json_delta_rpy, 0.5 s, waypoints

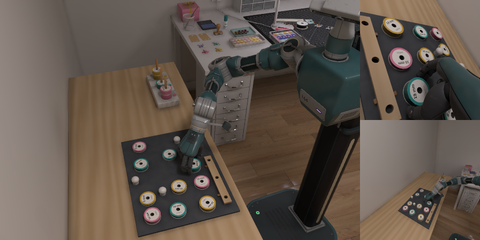R 515 -70 27, 0 1 -100, 80 60 1, 62, tips 15 8 124, 24 85 125, 6 85 125, -10 41 66, -22 39 60. Base. Camera 825 700 948, -25 -72 -64, -94 34 -3

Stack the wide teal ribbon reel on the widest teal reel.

{"arm": {"position": {"x": -0.2, "y": -0.2, "z": 0.0}, "rotation": {"roll": 0.0, "pitch": -0.2, "yaw": 0.0}, "grip": 0.52, "thumb": {"thumb_x": 0.1, "thumb_y": 7.0, "thumb_z": 0.0}, "index": {"index_x": 0.0, "index_y": -7.2, "index_z": 0.0}, "middle": {"middle_x": 0.0, "middle_y": -7.1, "middle_z": 0.0}, "ring": {"ring_x": 0.0, "ring_y": -0.5, "ring_z": -0.5}, "little": {"little_x": 0.1, "little_y": 0.0, "little_z": 0.1}}, "base": {"forward": 0.0, "left": -0.2, "turn_left": 0.0}}
